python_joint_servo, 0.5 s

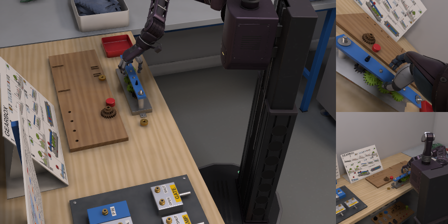R joints 91 45 -112 125 -140 61 -100, 461 -84 99, 0 0 -100, 96 29 0, 45, tips 13 10 105, 20 68 105, 5 67 106, -9 35 49, -18 34 44. Torso joints 707. Base. Camera 362 1374 1131, -3 -76 -65, -100 1 3
arm.servo_j([1.588, 0.791, -1.949, 2.182, -2.449, 1.064, -1.742])
arm.gripper.move(0.045)
arm.move_thumb(0.013, 0.010, 0.105)
arm.move_index(0.020, 0.068, 0.105)
arm.move_middle(0.005, 0.067, 0.106)
arm.move_ring(-0.009, 0.035, 0.049)
arm.move_little(-0.018, 0.034, 0.044)
torso.move(0.707)
base.move(0.000, 0.000, 0.000)

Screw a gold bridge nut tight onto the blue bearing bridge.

arm.servo_j([1.650, 0.778, -1.943, 1.850, -2.197, 0.851, -2.062])
arm.gripper.move(0.048)
arm.move_thumb(0.013, 0.009, 0.105)
arm.move_index(0.020, 0.069, 0.106)
arm.move_middle(0.005, 0.069, 0.105)
arm.move_ring(-0.009, 0.033, 0.055)
arm.move_little(-0.018, 0.034, 0.048)
